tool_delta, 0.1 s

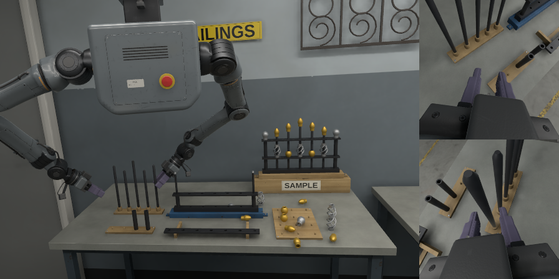R -288 558 1444, -69 67 -29, -39 0 92, 36. L -521 531 1308, 59 70 40, 56 0 -83, 29. Base. Camera 1468, -1 24 97, 100 6 0

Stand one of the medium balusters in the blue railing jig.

R498500506500500500500 L500500500 B500500500
